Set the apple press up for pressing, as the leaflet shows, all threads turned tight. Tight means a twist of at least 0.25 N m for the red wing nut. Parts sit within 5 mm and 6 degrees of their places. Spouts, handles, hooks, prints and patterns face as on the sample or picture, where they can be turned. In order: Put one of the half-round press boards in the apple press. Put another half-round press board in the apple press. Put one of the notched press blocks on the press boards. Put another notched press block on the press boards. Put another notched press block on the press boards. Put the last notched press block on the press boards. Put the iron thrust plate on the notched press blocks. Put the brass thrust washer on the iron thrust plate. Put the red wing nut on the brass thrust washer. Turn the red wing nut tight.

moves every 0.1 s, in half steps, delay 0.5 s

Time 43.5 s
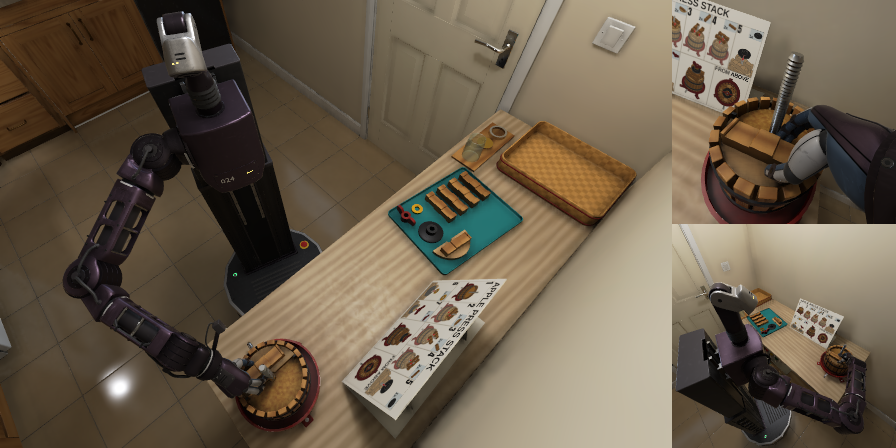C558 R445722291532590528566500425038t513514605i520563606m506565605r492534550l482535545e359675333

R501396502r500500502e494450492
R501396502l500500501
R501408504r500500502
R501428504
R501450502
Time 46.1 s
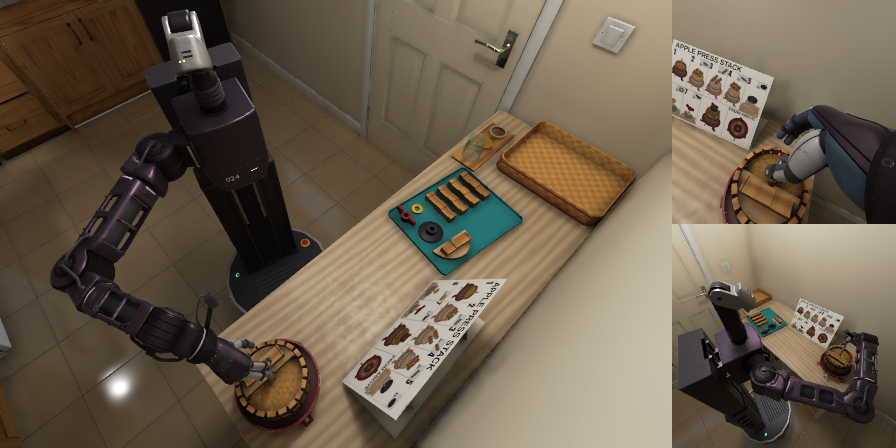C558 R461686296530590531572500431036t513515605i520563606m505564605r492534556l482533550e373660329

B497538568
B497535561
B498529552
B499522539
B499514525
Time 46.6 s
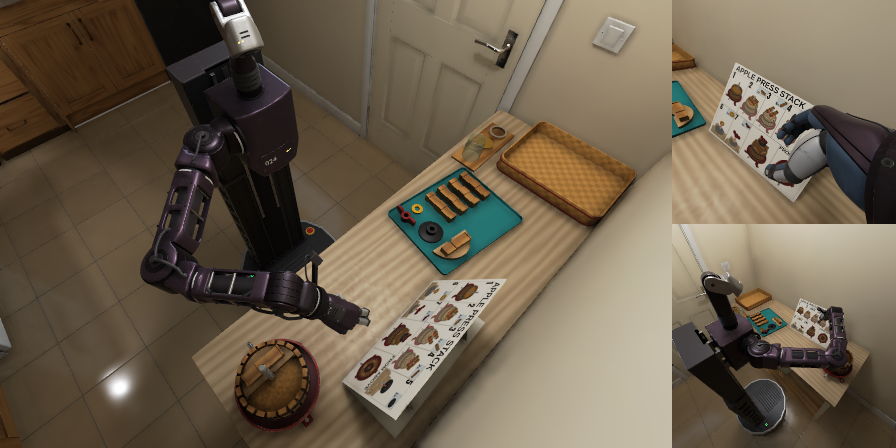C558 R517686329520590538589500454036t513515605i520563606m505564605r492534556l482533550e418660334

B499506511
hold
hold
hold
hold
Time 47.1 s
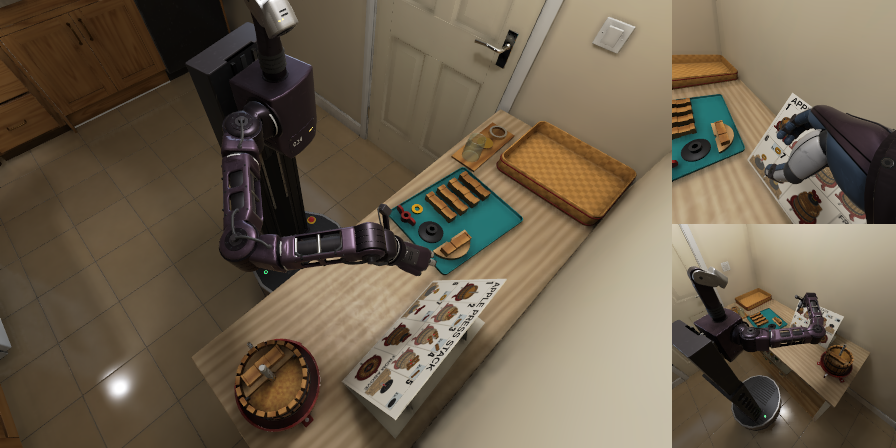C558 R543686352514591540595500467036t513515605i520563606m505564605r492534556l482533550e448660343

hold
hold
hold
R511498518t500496500i500504500m500504500
R524500536
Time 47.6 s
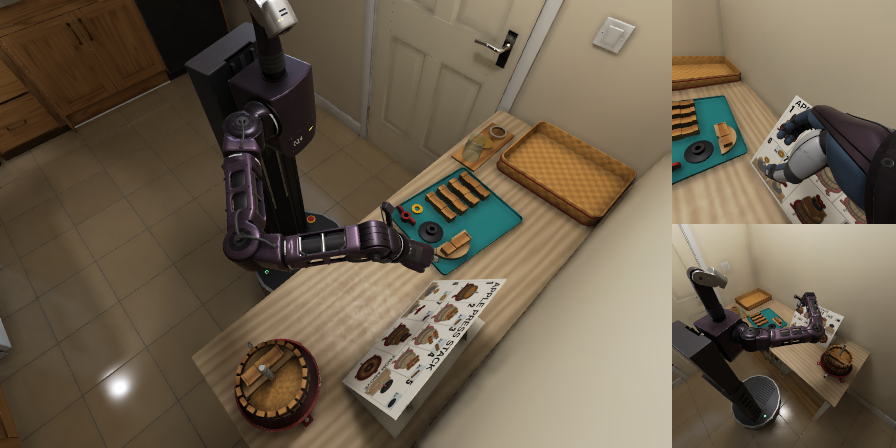C558 R543686352514590540595500468036t513515605i520563606m505564605r492534556l482533550e449660344

R540502559
R551508577
R556522596
R556536604500502500500
R543548598500508500500
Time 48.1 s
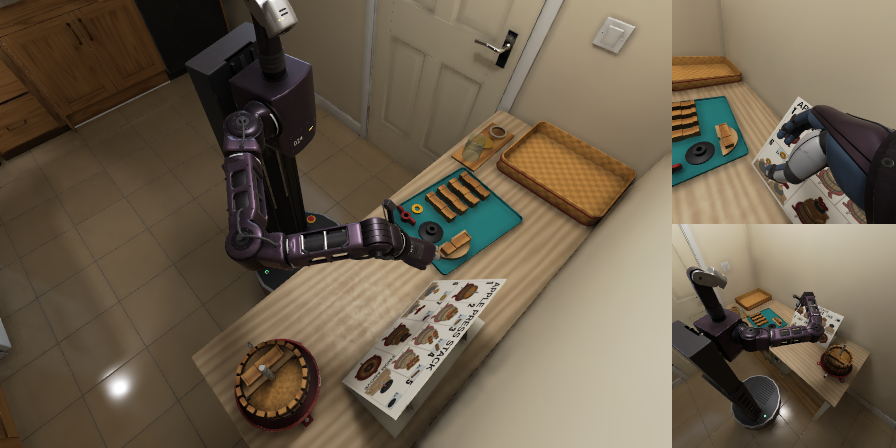C558 R545686355514590540595500468041t513512605i520566606m505567605r492534556l482533550e451660344

R527552580500516500500e537524519
R513550559500520500500e525524515
R509546544499520499500e520524513
R514558541500524500500
R524574544500530500500
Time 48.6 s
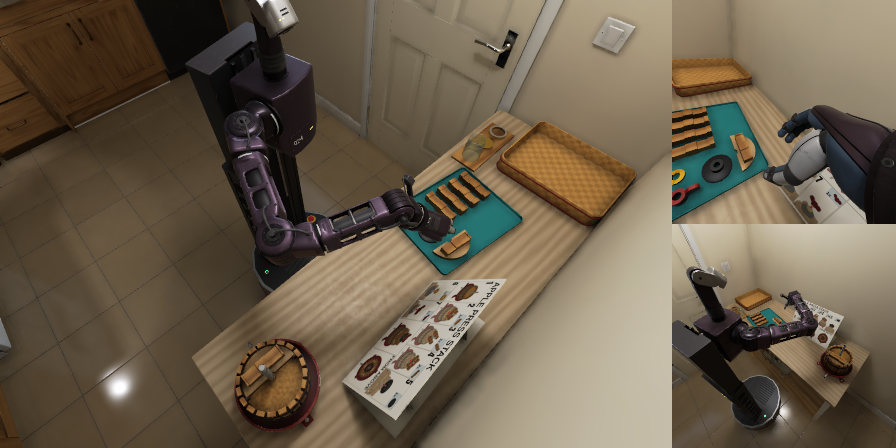C558 R559693378514591540594500466044t513511605i520567606m505568605r492534556l482533550e466664349

R541588538500536500500
R553590528500538500500
R553578514500534500500
R547562503499526499500
R548556496499520499500e538522547
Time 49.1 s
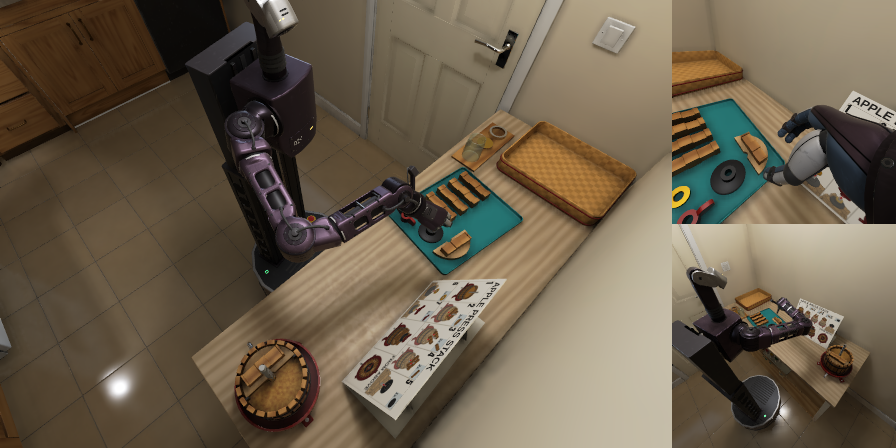C558 R564709391523591536584500446044t513511605i520567606m505568605r492534556l482533550e474673355

R552560494499520499500
R554564492499520501500
R548566493499520501500
R532552495499516499500
R515538498499510499500
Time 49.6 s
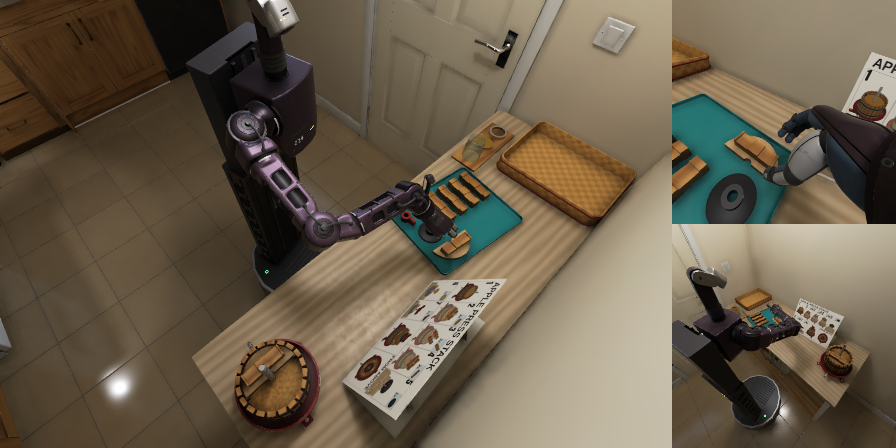C558 R577728394531590529567500426044t513511605i520567606m505568605r492534556l482533550e486685368

R504518498
R500506500500502500500
hold
hold
hold
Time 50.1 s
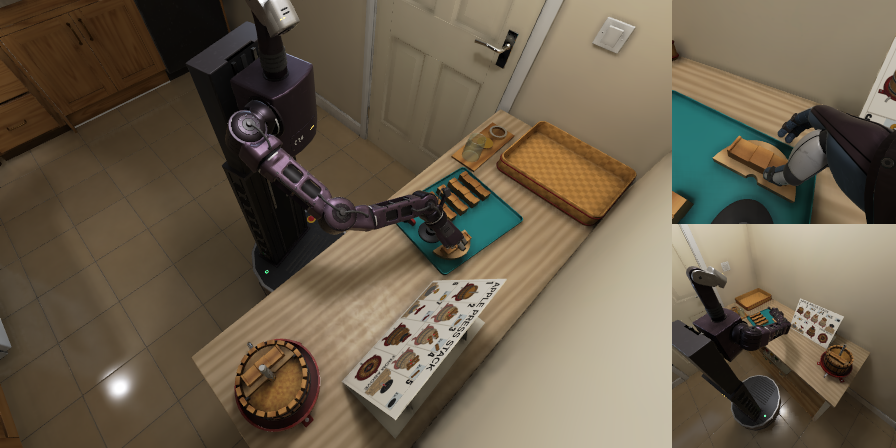C558 R588744392535591523556500417044t513511605i520567606m505568605r492534556l482533550e495690383

hold
hold
R499496499
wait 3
R500518503
R501536501
R503544503
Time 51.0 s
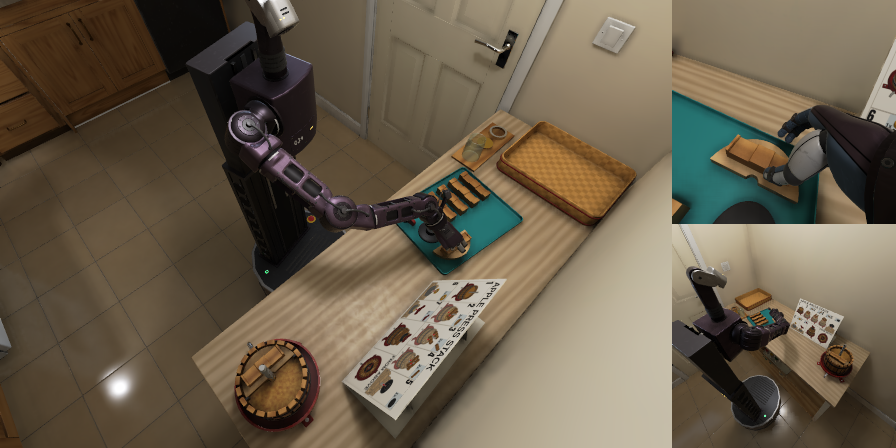C558 R588744391535591523555500417044t513511605i520567606m505568605r492534556l482533550e495690383

R500540503
R500530503
R499522501
R499514501
R499504501
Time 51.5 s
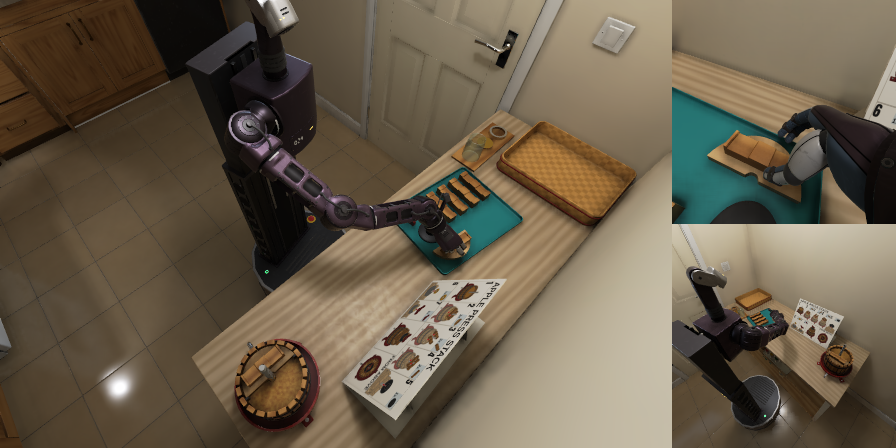C558 R588750391535591523555500417044t513511605i520567606m505568605r492534556l482533550e495693386

hold
hold
Rt500507500i500494500m500495501
Rt500513500i500488500m500488501
Rt500513500i500488500m500488500
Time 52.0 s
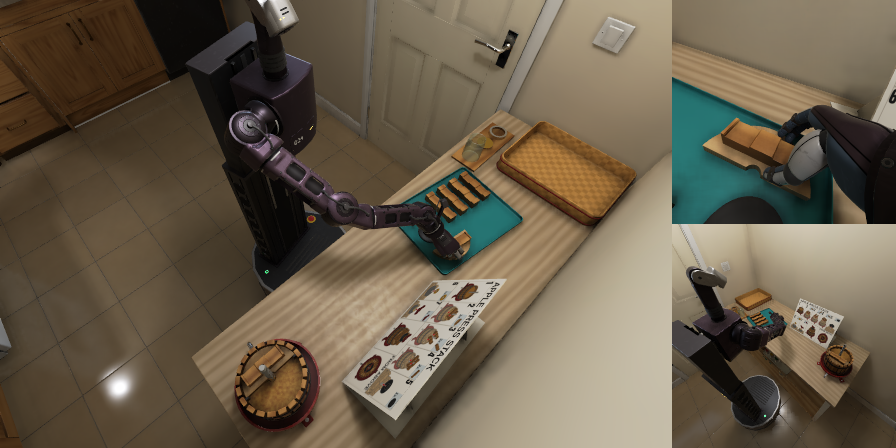C558 R588755391535591523555500417044t513511605i520567606m505567605r492534556l482533550e496694390

Rt500500499i500494500m500488500
Rt500497499
Rt500510498i499495499m500497499
Rt502525494i499490497m499495497r500500498l501500498
Rt503535488i498486495m499491495
Rt503534488i498485495m499488495r500500497
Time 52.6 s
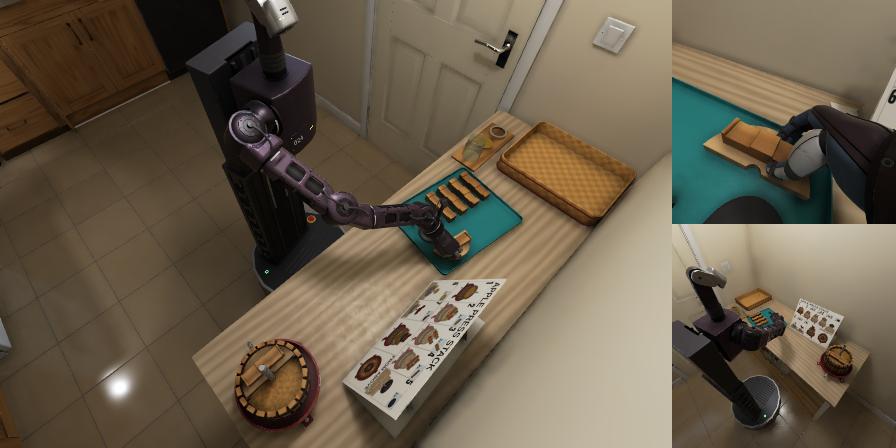C558 R588755391535591523555500417027t513517605i520557606m506557606r492534556l482533550e496694390

Rt503532488i498484494m499487494l500500498
Rr500500498
Rt504531488r500500498l500500498
Rr500500498l500500498
hold
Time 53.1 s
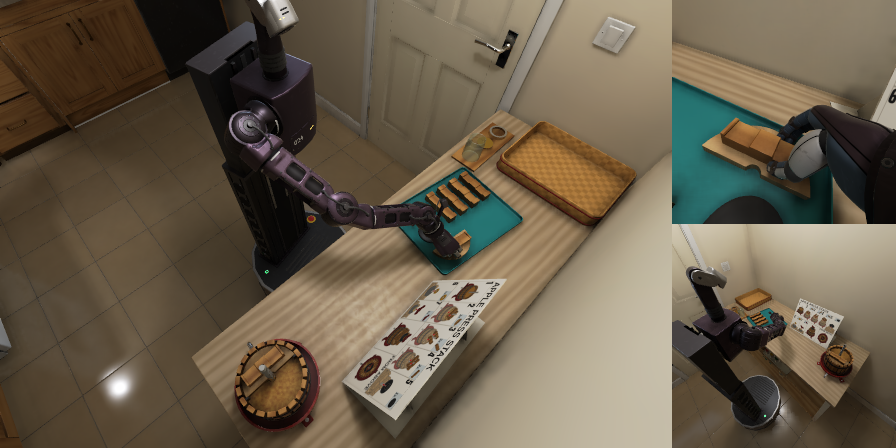C558 R588755391535591523555500417024t512519604i520556606m506556605r492534554l482533548e496694390

R499490501r500500498l500501498
R499472501e498486479
R500444500t503523493i497487496m499490497r500500498l500501498e495476465
R496418499500498500500t504524493r500501498e491468454
R484398485501492499500t504527491i497486495m500489496l500501499e479460431
R466386463501488499500t504530489i498484494m500487494e462452412
R449386444501484499500t504531488i498483494r499501499e443448403
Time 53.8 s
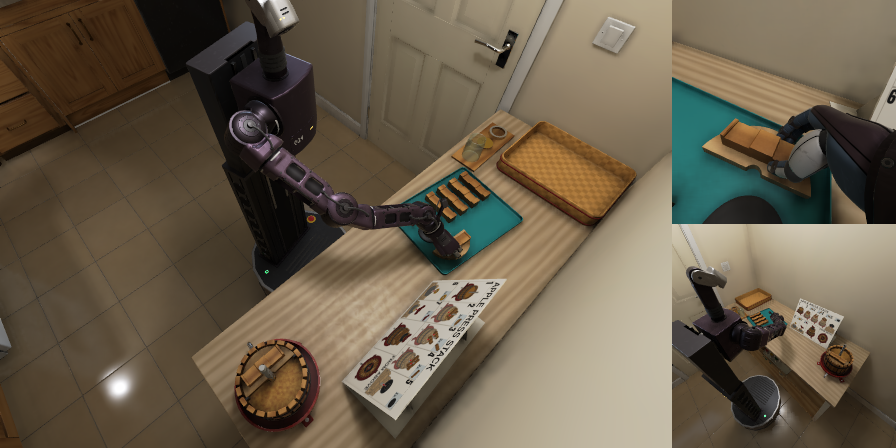C558 R588753391535591523555500417024t512519605i521556605m505556605r492533550l482534544e496693388

R437392430501482499500e430446405
R428398422501480499500m499487495e418444409
R426400420503480497500e412444421
R428402422503480497500e410442432
R429404423501480499500
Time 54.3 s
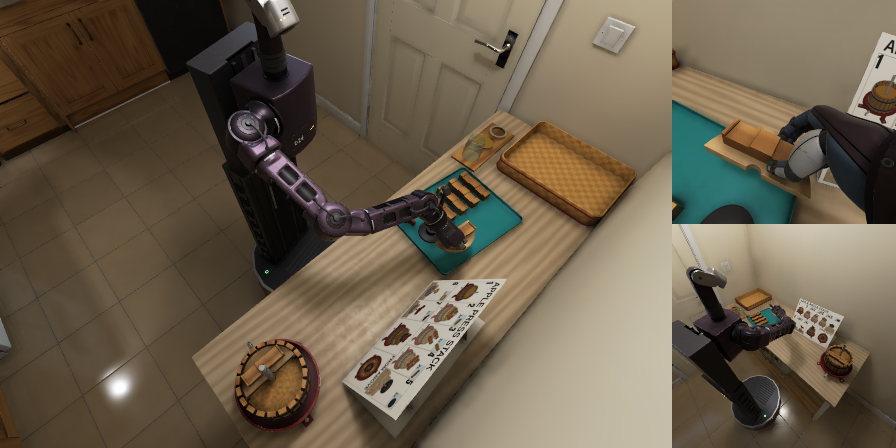C558 R582727384534590526561500421024t513519605i519556605m506556605r492534547l482535543e488683369

R437414430501482499500
R449426444501486499500
R459442456501488499500
R465452464501490499500
R460454458501490499500t503531488i499483494r500501500
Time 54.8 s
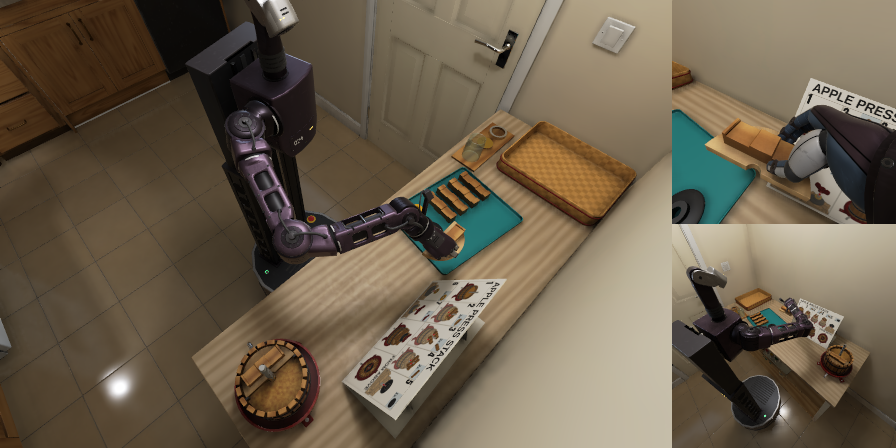C558 R563702364530589533574500433024t513519605i519556605m505556605r491535547l482535543e466668350

R449452444500490500500
R432450426500492500500
R418452412
R409462404
R407474403e438484496
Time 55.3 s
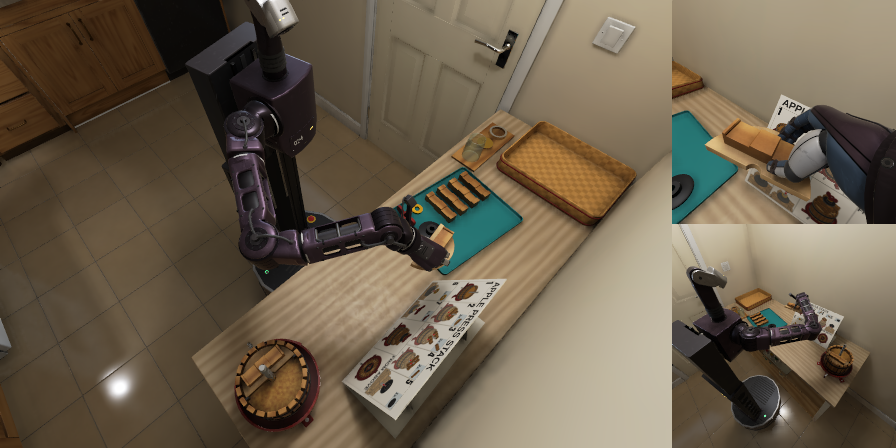C558 R551687351528589537581500441024t513519605i519556605m505556605r491535547l482535543e453661345

R415484410
R427490423
R443494441
R462498459
R479498478
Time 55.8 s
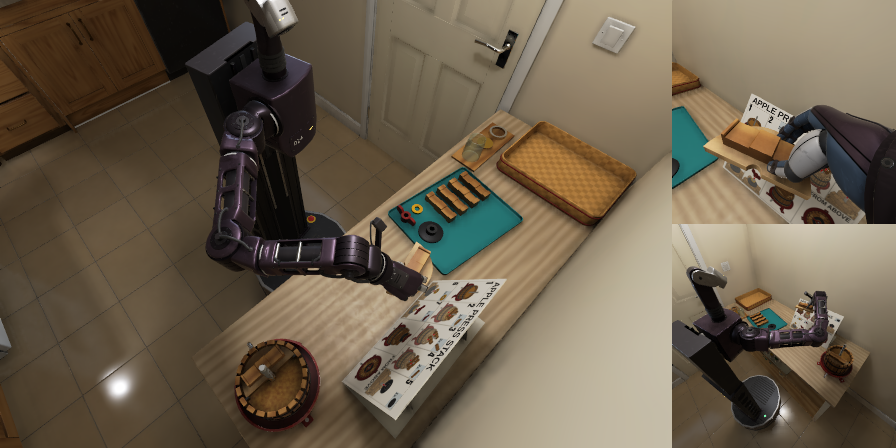C558 R530677327526588539583500444024t512520605i520556605m505556605r491536547l482535543e437657343

hold
R499498501
hold
hold
hold
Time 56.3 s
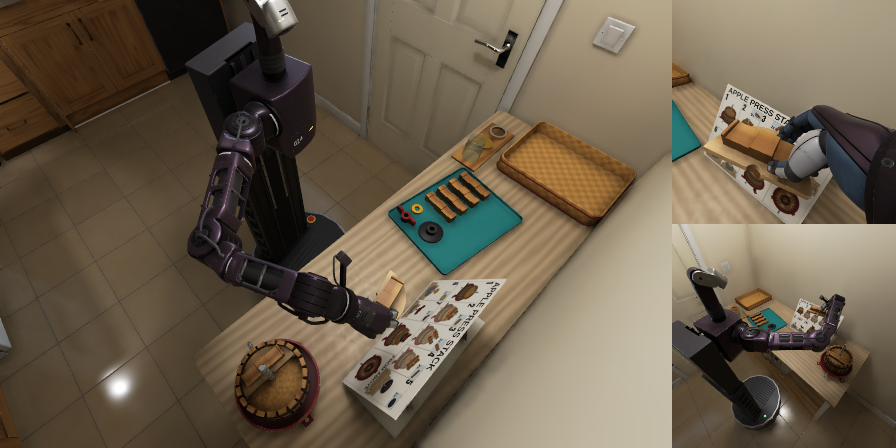C558 R517676312526588539583500444024t512520605i520556605m505556605r491536547l482535543e431656343

hold
R500498506
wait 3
B500496496
B499487485
B497474469
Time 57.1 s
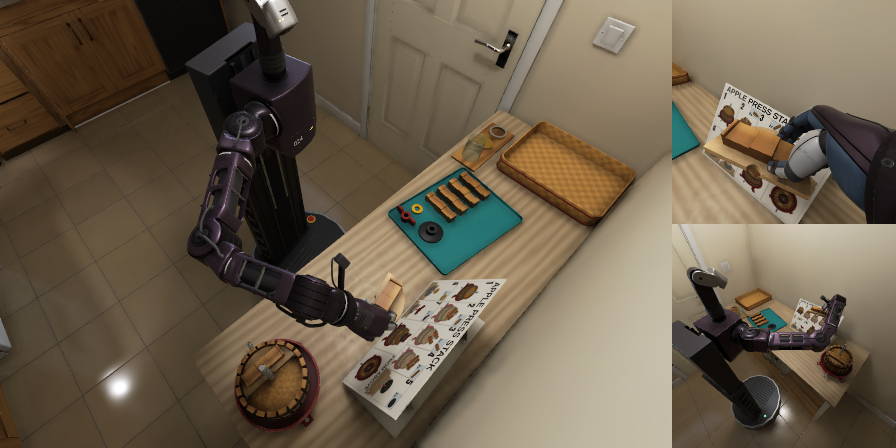C558 R517676312526589538583500444024t512520605i520556605m505556605r491536547l482535543e431656343

R491500498501500499500 B495463456
B494456449
B494454447
B494457450
B496466459
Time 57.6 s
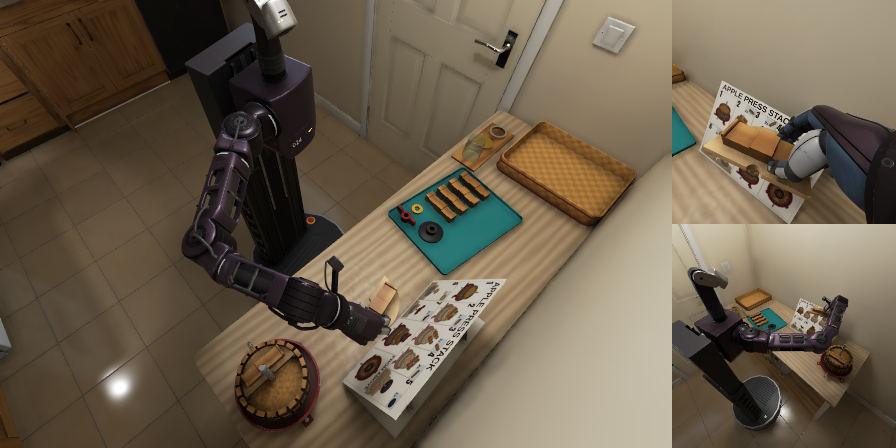C558 R507676306527589537580500440024t512520605i520556605m505556605r491536547l482535543e422656339

B497478473
B499491489
hold
hold
hold
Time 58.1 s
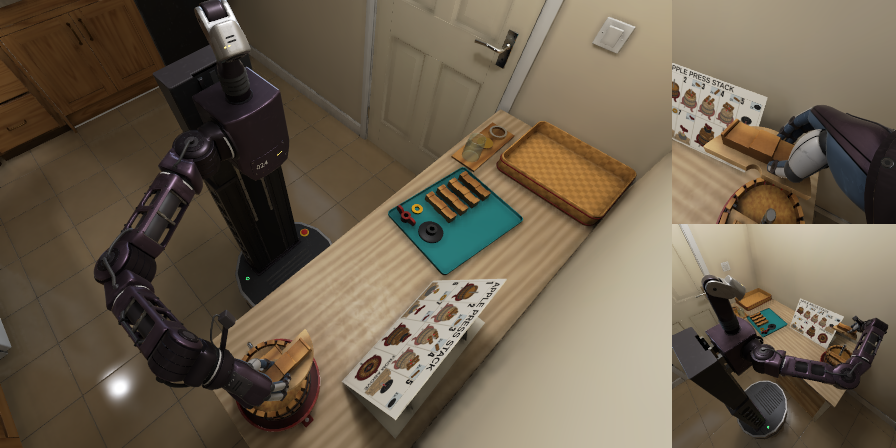C558 R458676280535588532568500427024t512520605i520556605m505556605r491536547l482535543e383656330

hold
hold
hold
hold
R513512498
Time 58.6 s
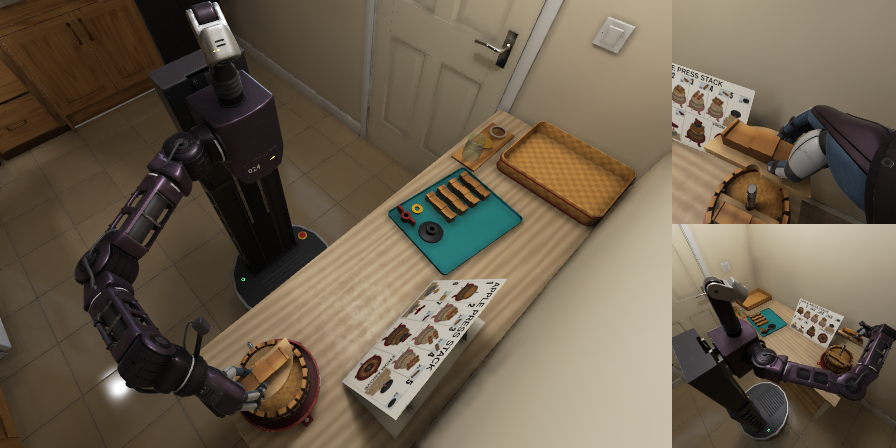C558 R455676279535589531567500425024t512520605i520556605m505556605r491536547l482535543e379656329

R521532491
R522564489
R518588492500498500500
R512598495
R505594498
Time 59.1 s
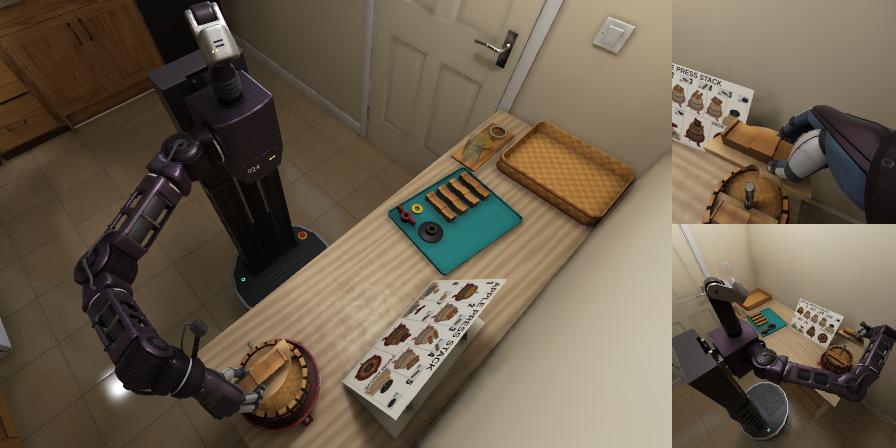C558 R455677278535588531567500425024t512520605i520556605m505556605r491536547l482535543e380657329

R501572503
R500546504
R500522504
hold
hold
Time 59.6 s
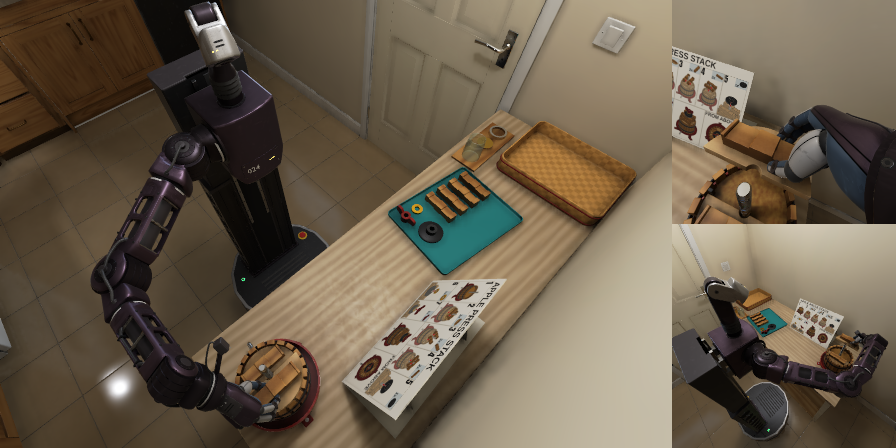C558 R459699275535588532567500426024t512520605i520556605m505556605r491536547l482535543e384665329

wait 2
R493506508492502498500
R488516514487502495500
R485524519482500490500
R485526519482500490500t505530489i497482494
R490526515488502493500
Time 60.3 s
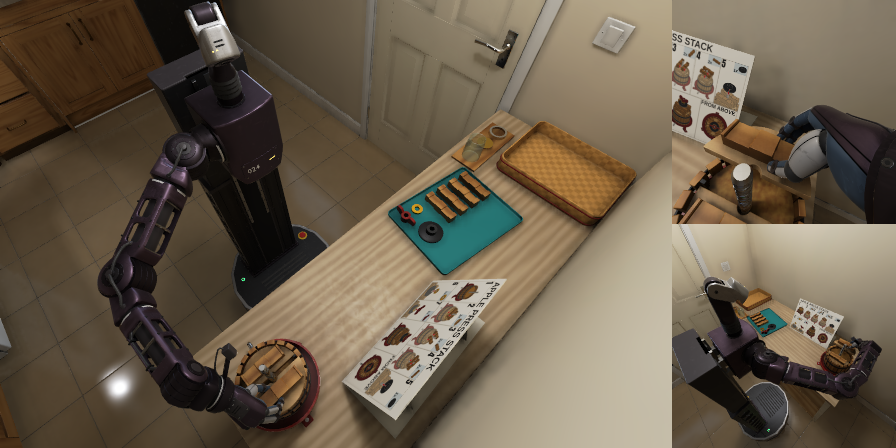C558 R459705276535588531567500426024t512520605i520556605m505556605r491536547l482535543e384668329

R495522509493500496500
R500518504
R500516504e500500500
R499516506502500501500
R497514505505500503500t502531488i499482493m500488495
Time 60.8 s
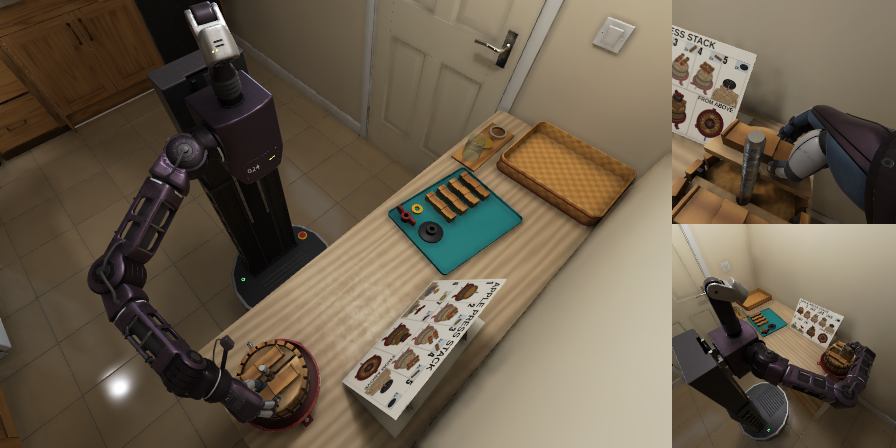C558 R456711278540589520566487426024t513519605i519556605m505556605r491536547l482535543e374670333

R500516504508500507500
R504518502510500510500
R505518498513500514500
R504518497513500514500
hold
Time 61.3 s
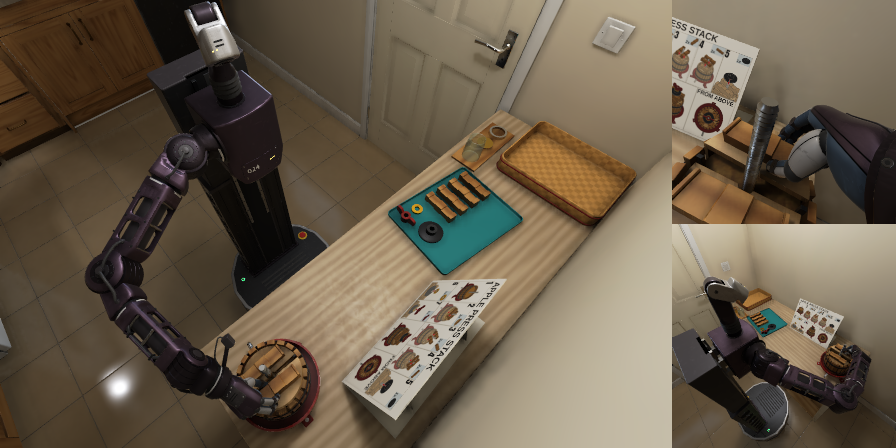C558 R455716279541589519566485426024t514519605i519556606m505556605r491536547l482535543e374671333

R501500503
R501498503500502500500
R501498503
R501498503500500500500
Rt502516496i499491497m499493498
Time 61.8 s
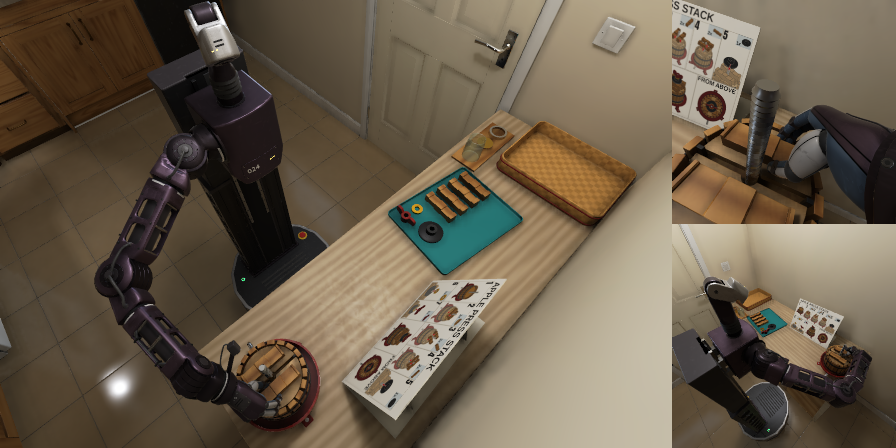C558 R456722279532590528567500426024t512519605i520556605m506556605r491536547l482535543e380673331

R498498504t501500500i500499500m500499500
Rt500498500i500502500m500502500
Rt500496500i500504500m500504500
Rt500495500i500508500m500508500r500500501l500500501
Rt500496500m500506500r500499504l500498504
Rt501499500i500504500m500503500r500499503l500499503
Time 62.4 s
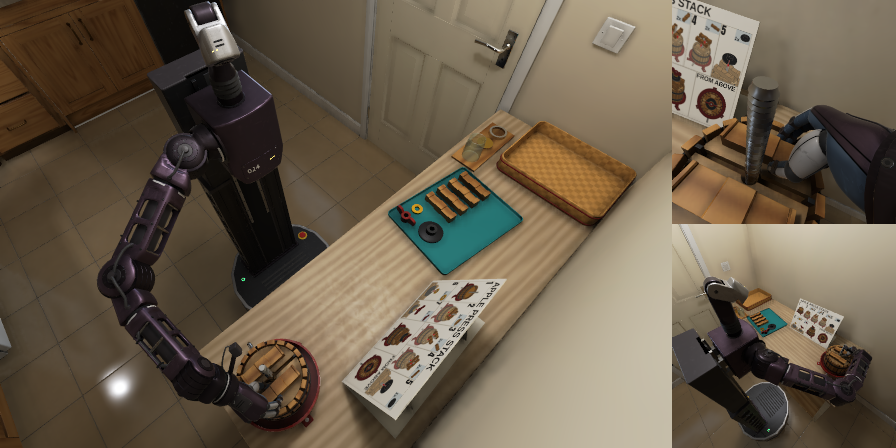C558 R456722279532590529567500425025t512519605i520556605m506556605r491536547l482535543e380673331

R501496503t501501500r500499505l501498504
R501484503t501502500r500499504l500500503
R501472503r500499504
R500468504l500500501
R500472504l501500501
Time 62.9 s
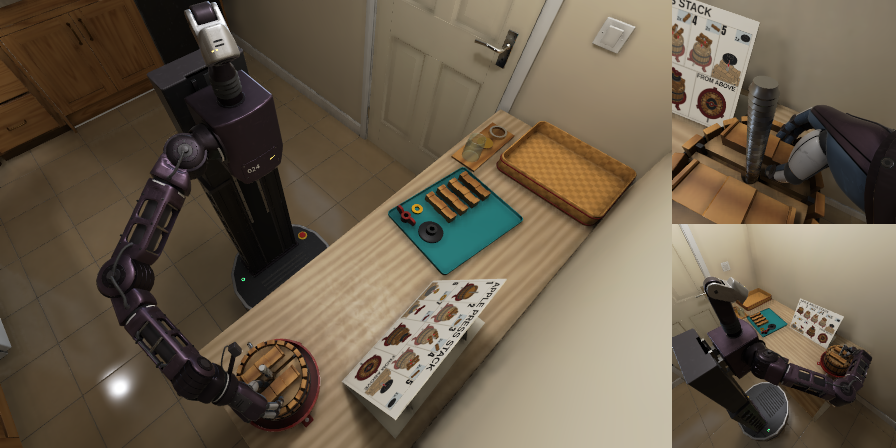C558 R455722279532590528567500425038t512513605i520564606m506564605r491535549l482534545e380673331

R501482503r500500501
hold
Rl500499501
hold
hold
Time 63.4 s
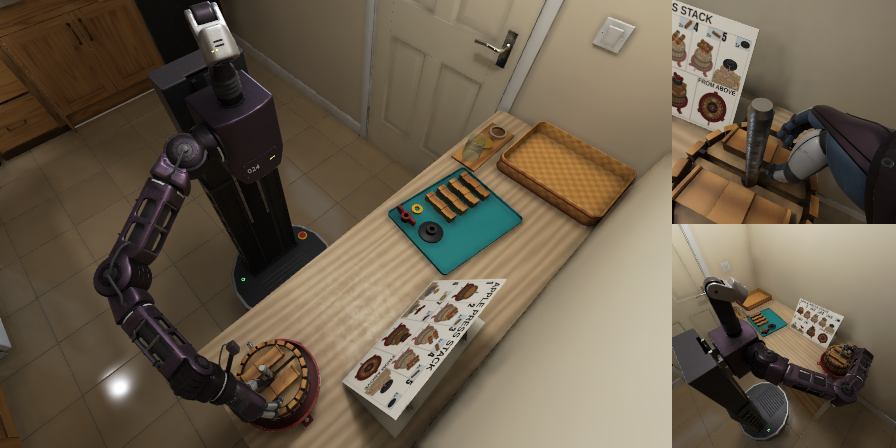C558 R455716279532590528567500425037t513515605i520564605m506564605r491534555l481534549e379670331

R501494503
R501484503e500484500
R501470503e500468500
R501456503e500456500
R501446503e498452499
R501446503e498454499
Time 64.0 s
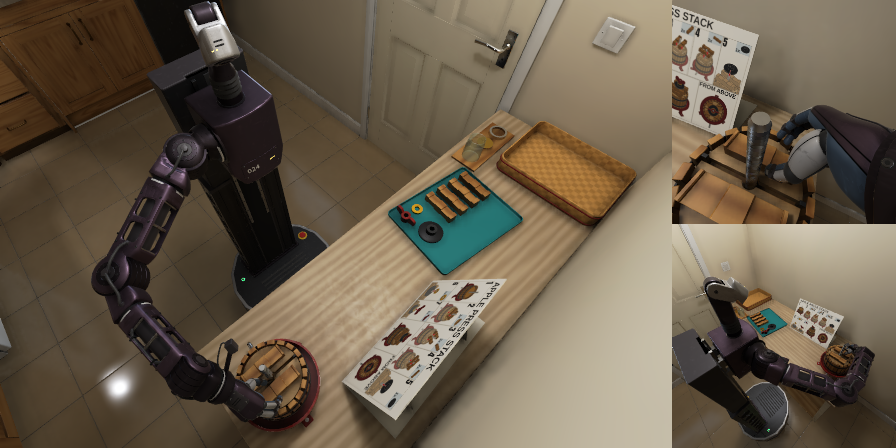C558 R455715279532590529567500425037t513515605i520564605m506564605r492534555l482533550e379670331

R501454503e500460500
R501458503e500460500
R501460503e500462500
R501462503e500464500
R501464503e500464500
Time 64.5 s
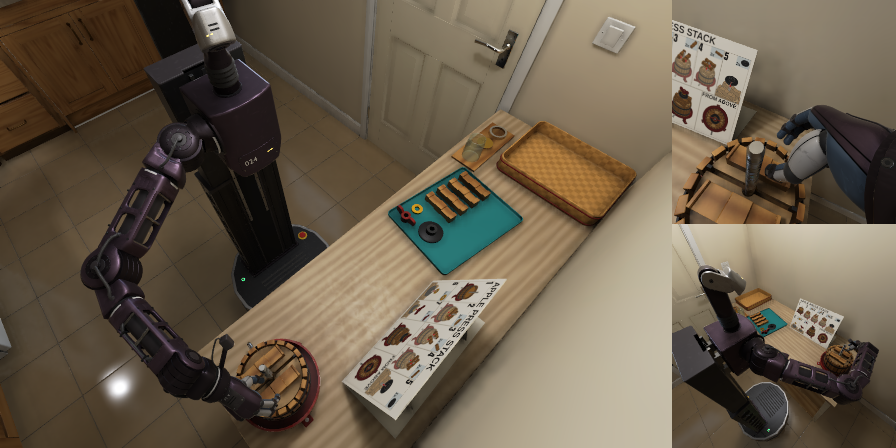C558 R455703279532590528567500425037t513515605i520564605m506564605r492534555l482533550e379659331

R500462504e500464500
R501460503e500462500
R501462503e500462500
R501468503e500466500
R501478503e502474501
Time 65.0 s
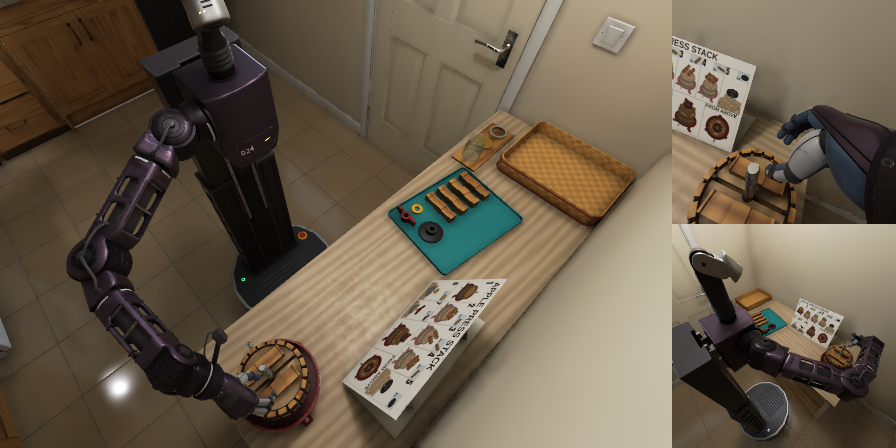C558 R455694279532590528567500425037t513515605i520564605m506564605r492534556l482533550e379649331

hold
hold
R501500503
hold
hold
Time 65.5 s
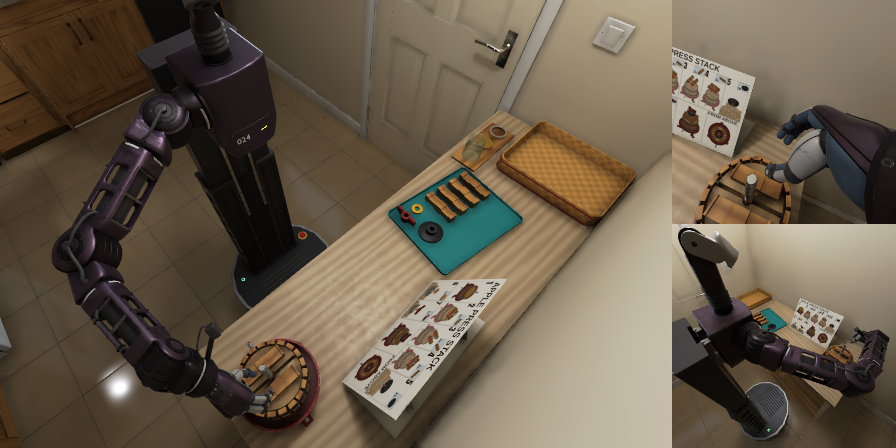C558 R455685279532590528567500425037t513515605i520564605m506564605r492534555l482533550e379640331

hold
B500503500
B500509500
B500515500
B500521500
B500527500
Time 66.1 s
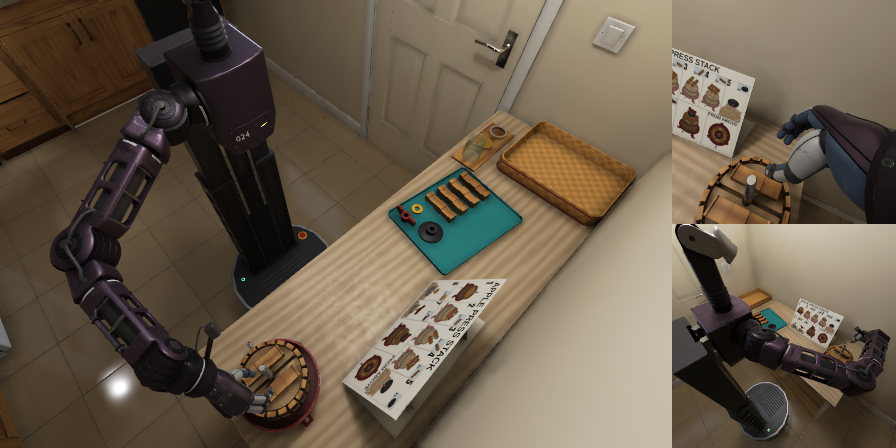C558 R455685279532590528567500425037t513515605i520564605m506564605r492534555l482533550e379640331

B500532500
B500537500
B500543499
B501548499
B501552500
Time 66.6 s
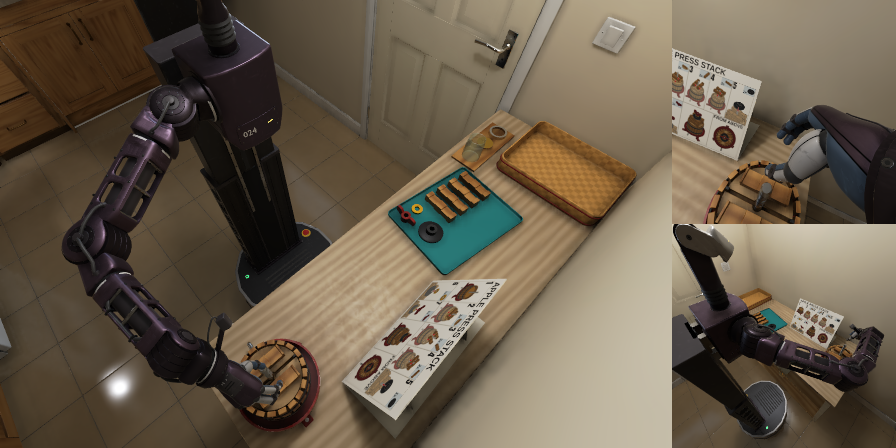C558 R462685285532590529567500425037t513515605i520564605m506564605r492534555l482533550e386640337

B500555500
B500559500
B500563500
B500565500
B500568499
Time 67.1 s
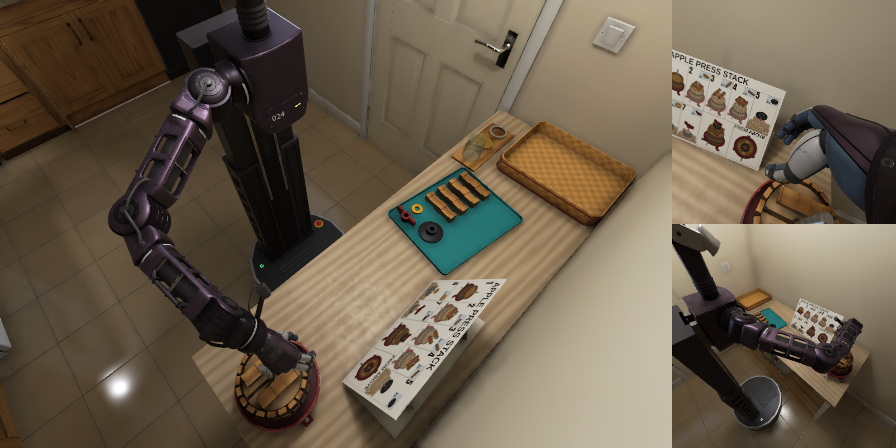C558 R481685301532590528566500425037t513515605i520564605m506564605r492534555l482533550e404640353

B501570499
B501572500
B500573500
B500573500
B500572499
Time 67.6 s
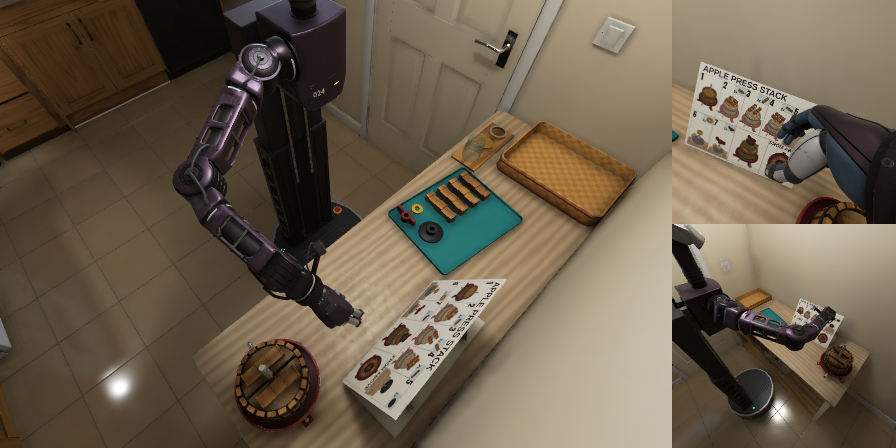C558 R507685324532590528566500425037t513515605i520564605m506564605r492534555l482533550e430640376

B500573499
B500571500
B501568500
B501568500
B500565499
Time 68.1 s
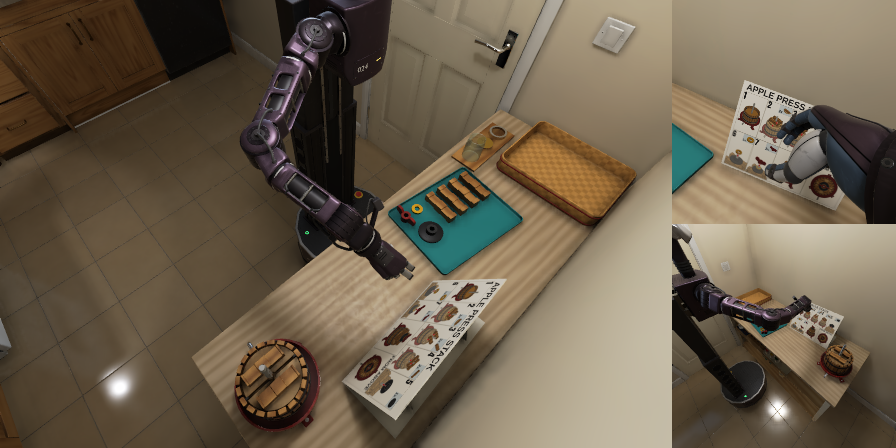C558 R537685350532590528566500425037t513515605i520564605m506564605r492534556l482533550e460640402

B500561500
B500557500
B500554500
B500550499
B501545500
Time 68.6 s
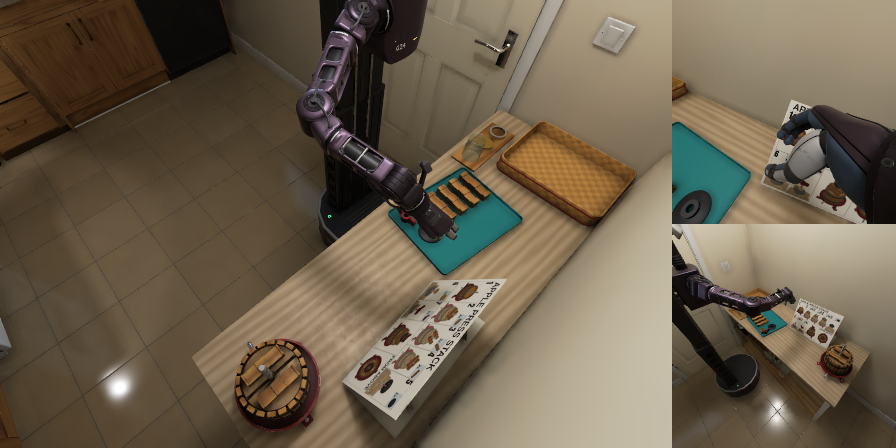C558 R566685374532590528566500425037t513515605i520564605m506564605r492534556l482533550e489640427

B501540500
B500535500
B500530500
B500524500
B500518500
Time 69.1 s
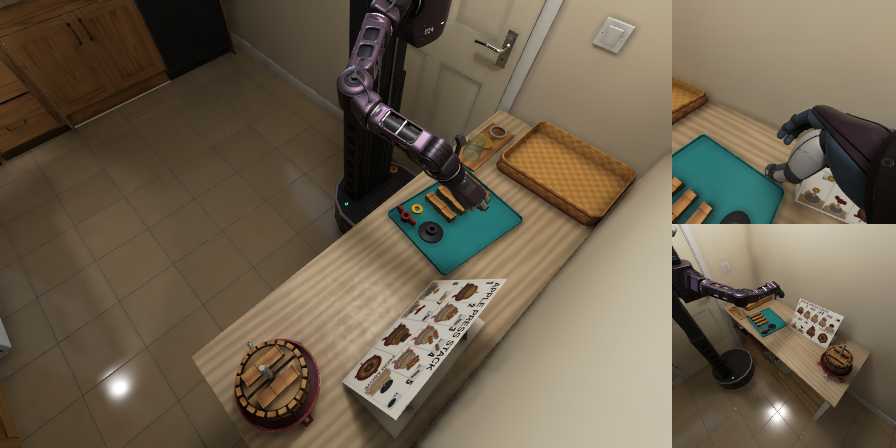C558 R587685393532590528566500425037t513515605i520564605m506564605r492534555l482533550e511640445

B500512500
B500506500
hold
hold
hold
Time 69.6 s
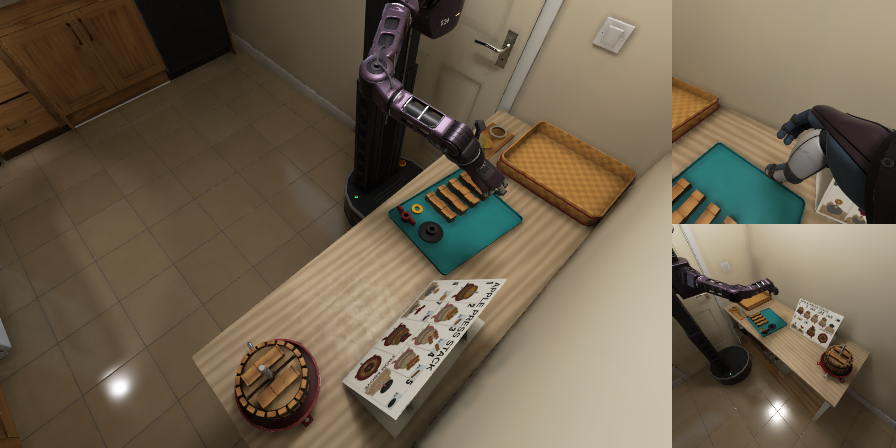C558 R599685403532590528566500425037t513515605i520564605m506564605r492534555l482533550e523640455

hold
hold
Re502510501
Re503522504
Re503530506
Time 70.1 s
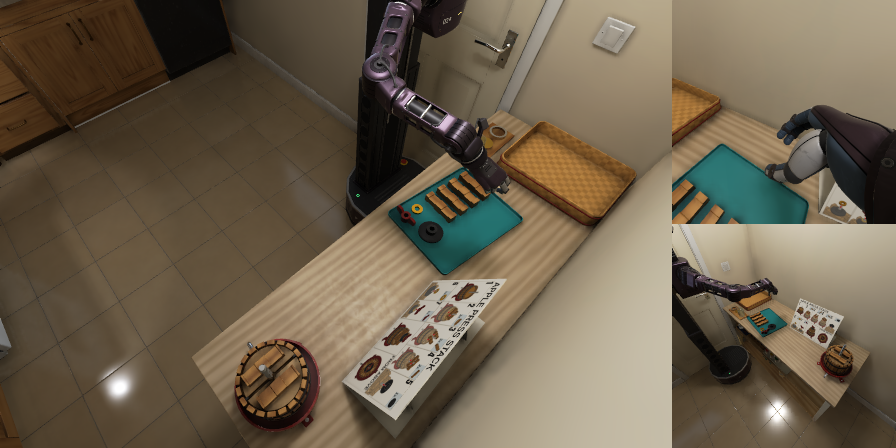C558 R600685404532590528566500425037t513515605i520564605m506564605r492534555l482533550e524640456

Re505532507
Re510536507
Re511536508
Re513536509
Re516538509
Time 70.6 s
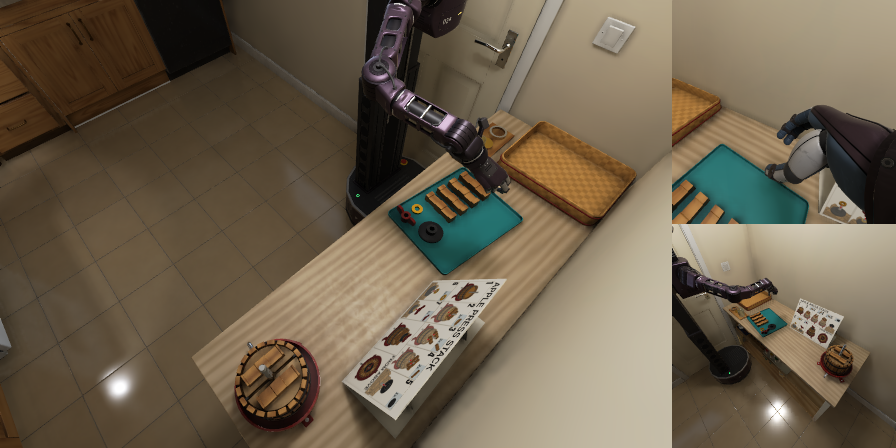C558 R600685404532590528566500425037t513515605i520564605m506564605r492534555l482533550e524643457

Re519540510
hold
hold
Re504506502
hold
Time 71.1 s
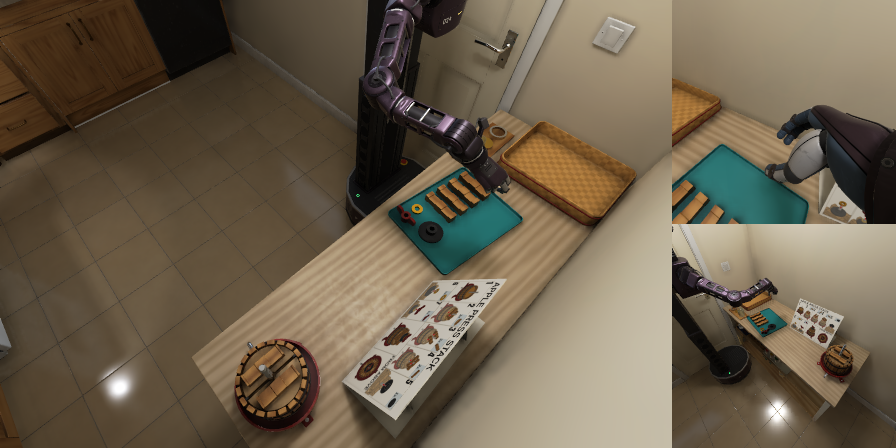C558 R600685404532590528566500425037t513515605i520564605m506564605r492534555l482533550e527653459

hold
hold
R496510512501508498500t500499500i500501500m500502500
R490522522502520496500
R484532530503532495500
